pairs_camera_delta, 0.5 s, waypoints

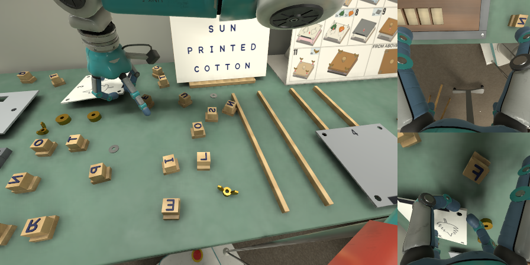R -193 -96 399, -13 54 83, -62 61 -49, 18, tips 0 -17 111, 96 0 109, 0 15 110, -82 0 119. L -406 139 73, 0 64 77, 61 -61 51, 126, tips 0 89 112, 89 0 112, 0 -89 112, -89 0 112. Base. Head -30 50. Camera 1075, 0 -64 -77

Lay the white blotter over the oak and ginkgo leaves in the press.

R: position x=+27 y=+12 z=-49 rotation rx=-2.5 ry=-1.7 rz=-7.0 grip=-15 thumb thumb_x=+0 thumb_y=+4 thumb_z=-2 index index_x=-10 index_y=+0 index_z=+8 middle middle_x=+0 middle_y=-6 middle_z=-3 ring ring_x=+1 ring_y=+0 ring_z=+0 | L: position x=+0 y=+0 z=+0 thumb thumb_x=+0 thumb_y=+0 thumb_z=+0 index index_x=+0 index_y=+0 index_z=+1 middle middle_x=+0 middle_y=+0 middle_z=+0 ring ring_x=+0 ring_y=+0 ring_z=+0
